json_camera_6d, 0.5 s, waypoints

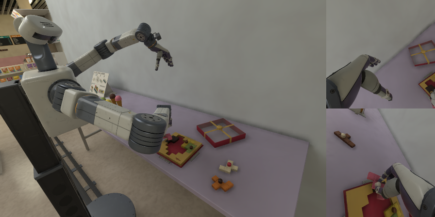R 5 149 939, 11 90 42, -4 -42 91, 5, tips 15 32 124, 16 59 126, 7 45 62, -10 42 56, -22 42 51. L 8 -253 938, 11 90 43, -77 35 -53, 96, tips 15 12 123, 21 -106 124, 4 -106 125, -13 -107 122, -28 -104 102. Base. Camera 622, -11 -90 -43
{"right": {"position": [0.005, 0.149, 0.939], "rotation": [-0.994, 0.112, 0.013, -0.036, -0.424, 0.905], "gripper": 0.005, "thumb": [0.015, 0.032, 0.124], "index": [0.016, 0.059, 0.126], "middle": [0.007, 0.045, 0.062], "ring": [-0.010, 0.042, 0.056], "little": [-0.022, 0.042, 0.051]}, "left": {"position": [0.008, -0.253, 0.938], "rotation": [0.627, 0.275, -0.729, -0.772, 0.348, -0.532], "gripper": 0.096, "thumb": [0.015, 0.012, 0.123], "index": [0.021, -0.106, 0.124], "middle": [0.004, -0.106, 0.125], "ring": [-0.013, -0.107, 0.122], "little": [-0.028, -0.104, 0.102]}, "base": [0.000, 0.000, 0.000]}

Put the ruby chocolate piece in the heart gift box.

{"right": {"position": [0.055, 0.188, 0.856], "rotation": [-0.859, 0.303, -0.412, -0.500, -0.326, 0.802], "gripper": 0.000, "thumb": [0.017, 0.045, 0.120], "index": [0.018, 0.046, 0.121], "middle": [0.007, 0.044, 0.063], "ring": [-0.011, 0.043, 0.056], "little": [-0.021, 0.041, 0.052]}, "left": {"position": [0.008, -0.254, 0.937], "rotation": [0.627, 0.276, -0.729, -0.772, 0.348, -0.532], "gripper": 0.096, "thumb": [0.015, 0.012, 0.123], "index": [0.021, -0.106, 0.124], "middle": [0.004, -0.106, 0.125], "ring": [-0.013, -0.107, 0.122], "little": [-0.028, -0.104, 0.102]}, "base": [0.000, 0.000, 0.000]}
